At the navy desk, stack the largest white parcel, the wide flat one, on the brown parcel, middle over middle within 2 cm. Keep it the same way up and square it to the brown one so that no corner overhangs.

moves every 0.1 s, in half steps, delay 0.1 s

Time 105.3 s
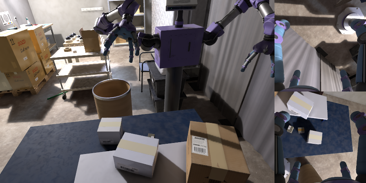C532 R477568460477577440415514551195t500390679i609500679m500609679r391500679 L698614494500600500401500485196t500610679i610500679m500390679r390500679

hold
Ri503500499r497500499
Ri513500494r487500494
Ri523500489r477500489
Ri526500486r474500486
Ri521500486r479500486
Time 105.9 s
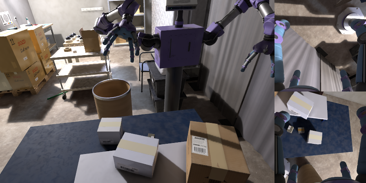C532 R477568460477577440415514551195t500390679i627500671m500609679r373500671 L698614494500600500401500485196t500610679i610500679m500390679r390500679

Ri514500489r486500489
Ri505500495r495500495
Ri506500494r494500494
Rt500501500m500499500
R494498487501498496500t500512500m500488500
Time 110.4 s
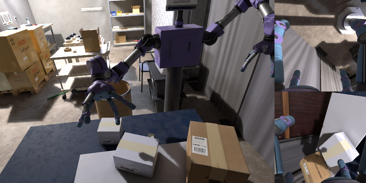C532 R463614376520564426545561565173t500403679i646500657m500596679r354500657 L698614494500600500401500485196t500610679i610500679m500390679r390500679

R518516487536488483500
R521518491536488484500
R520518499536488485500
R523518507536488485500
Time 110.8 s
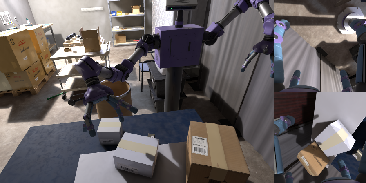C532 R468618374536577448544535583173t500403679i646500657m500596679r354500657 L698614494500600500401500485196t500610679i610500679m500390679r390500679

R523516517536490483500
R524514523534490483500
R522508525528490486500
R520506523521492491500
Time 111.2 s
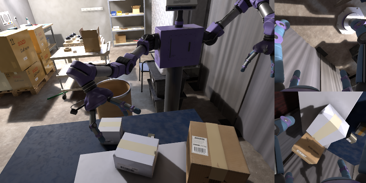C532 R474621379550582472539508592173t500403679i646500657m500596679r354500657 L698614494500600500401500485196t500610679i610500679m500390679r390500679

R510504515512496496500
R503502506
hold
hold
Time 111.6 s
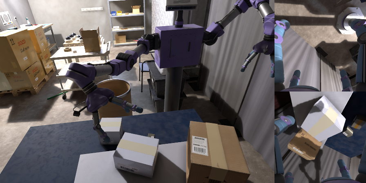C532 R476622381553582479537500593173t500403679i646500657m500596679r354500657 L698614494500600500401500485196t500610679i610500679m500390679r390500679

R509516495t500501500m500499500
R521532489500500502500
R534554483503502506500t500501500
R541568478503504508500
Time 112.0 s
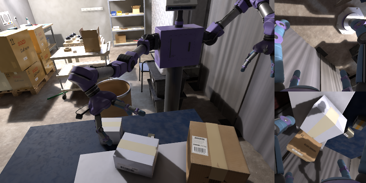C532 R479627380552583479537500593171t500404679i646500657m500595679r354500657 L698614494500600500401500485196t500610679i610500679m500390679r390500679

R549580475503504508500
R551582474503502510500
R547576477503502508500
R539560480
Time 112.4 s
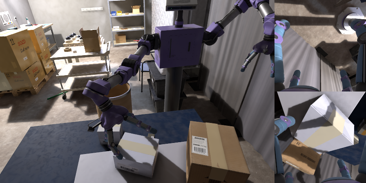C532 R489643375547586481539499592171t500404679i646500657m500595679r354500657 L698614494500600500401500485196t500610679i610500679m500390679r390500679

R526544486
R517528491498500502500
R507514495
hold
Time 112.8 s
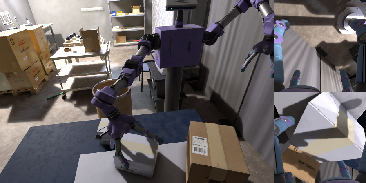C532 R494652372545587481539500592171t500404679i646500657m500595679r354500657 L698614494500600500401500485196t500610679i610500679m500390679r390500679

hold
hold
R500504500500500498500t500512500m500488500
R502506500
R502506500t500509500m500489500
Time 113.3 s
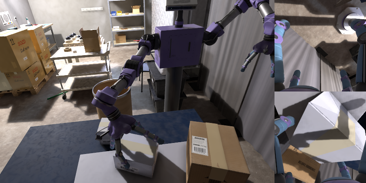C532 R494653372546587481539500592165t500408679i646500657m500592679r354500657 L698614494500600500401500485196t500610679i610500679m500390679r390500679

Rt500505500m500488500
Rt500494500m500497500
Rt500501501i495500504m500490500r505500504
Rt500512501i493500506m500477499r507500506
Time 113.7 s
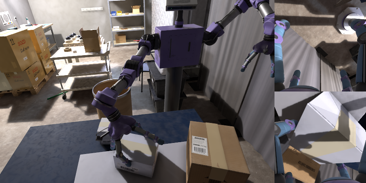C532 R495653372546587480539500592145t500415679i646500657m500580679r354500657 L698614494500600500401500485196t500610679i610500679m500390679r390500679

Rt500521501i492500506m500469497r508500506
Rt500518500i492500506r508500506
Rt500526497i492500506m500464493r508500506
Rt500526497i492500505m500464493r508500505
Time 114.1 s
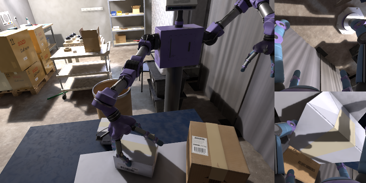C532 R495653372546587480539500592138t500417680i637500664m500575679r363500664 L698614494500600500401500485196t500610679i610500679m500390679r390500679

R500496500t500526497i492500505r508500505
R500478502t500525498i492500505r508500505
R500456500500502500500t500524498i492500505m500464493r508500505
R502432502500512500500i491500505m498464493r509500505
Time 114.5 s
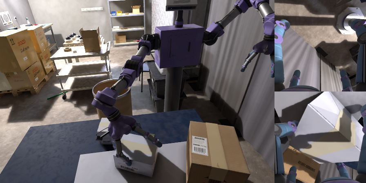C532 R495652372546587481539500592134t500420679i628500671m501574679r372500671 L698614493500600500401500485196t500610679i610500679m500390679r390500679

R505414503500520498500i491500504r509500504
R513406504500528500500
R523398503500534500500
R539404502500536498500
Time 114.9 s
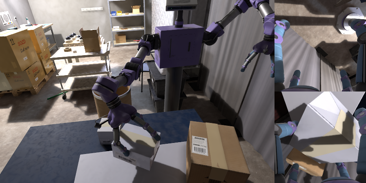C532 R496636372542587474552500585134t500420679i617500676m501574679r383500676 L698614493500600500401500485196t500610679i610500679m500390679r390500679

R547412501500538498500
R555424500500538498500
R562432497500536500500
R568444496500536500500
